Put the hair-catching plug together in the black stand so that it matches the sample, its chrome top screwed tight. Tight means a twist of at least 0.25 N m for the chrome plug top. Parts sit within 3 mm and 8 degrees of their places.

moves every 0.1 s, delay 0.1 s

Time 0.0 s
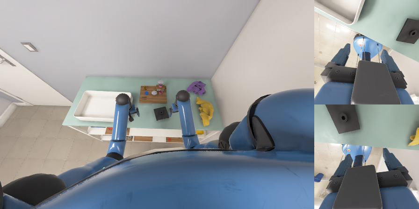C560 R536686336500600500597500524094e548653261 L452686330500600500597500524094e446650254

hold
B500500497
B502499489
B503499477
B505498466
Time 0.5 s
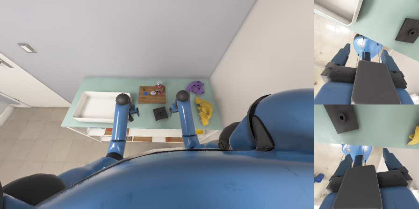C560 R536686336500600500597500524094e549653262 L452686330500600500597500524094e446650254

L501500501 B506498456
B508497447
B508496440
B509496433
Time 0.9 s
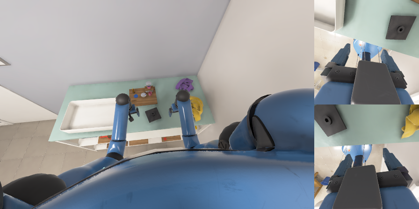C560 R536686336500600500597500524094e549653261 L452686330500600500597500524094e446650254

B510496428
B510495425
B510495424
B510496424
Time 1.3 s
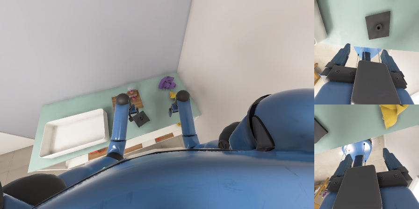C560 R536686336500600500597500524094e549653261 L452686330500600500597500524094e446650254

B510496425
B510495429
B509496435
B508497443
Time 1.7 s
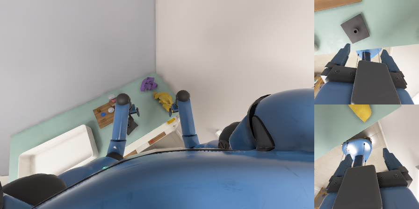C560 R536686336500600500597500524094e548653261 L452686330500600500597500524094e446650253

B507497451
B506498460
B504499470
B502499481
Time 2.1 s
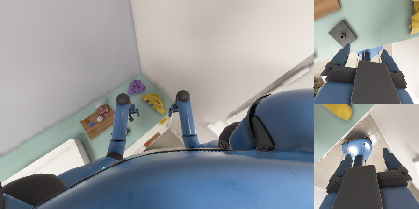C560 R536687336500600500597500524094e548653261 L452686330500600500597500524094e445650252

hold
hold
hold
hold
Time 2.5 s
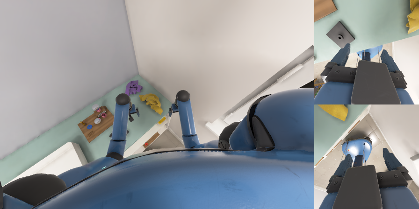C560 R536686336500600500597500524094e548653261 L452686330500600500597500524094e446650254

hold
hold
hold
hold
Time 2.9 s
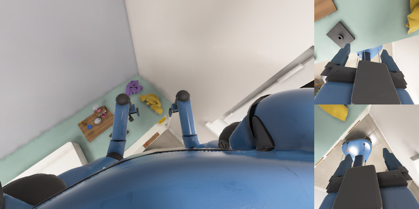C560 R536686336500600500597500524094e548653261 L452686330500600500597500524094e446650254

hold
L485501499501498500495
L468503499501496501488
L455504499501494501500
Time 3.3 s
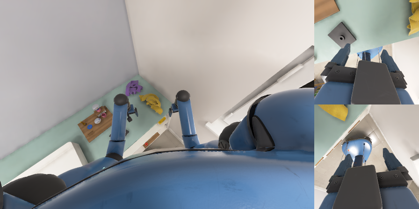C560 R536686336500600500597500524094e548653261 L445687330499600501596500527094e444651253

L448505499502493501481
L445505499503493502500
L445505499502493502487
L445505499502492502500
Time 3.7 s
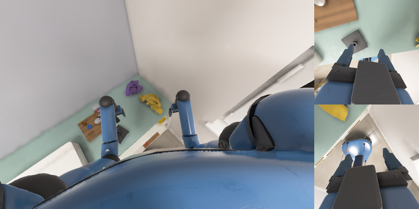C560 R536686336500600500597500524094e549653261 L422689329498600504593501537068e440651252

L445505499502492502493
L444505499502493502500
L444505500503493502492
L444504500503492502500
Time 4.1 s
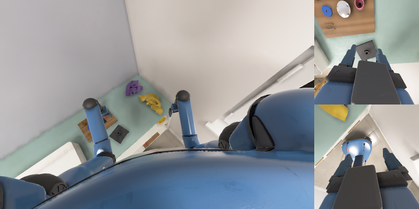C560 R536686336500600500597500524094e548653261 L397692329496600507588501548053e434649254

L444504499502492502493
L444504499502493502500
L445505500502493502493
L445505500502492502500
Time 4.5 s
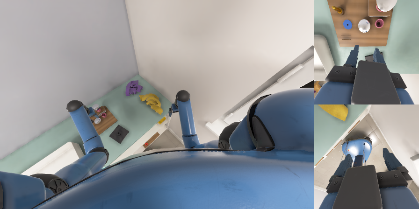C560 R536686336500600500597500524094e548653261 L376694328493599509583501556040e427647258

L444504499503492502493
L444504499503492502500
L446504500502493502496
L453503500502494502500
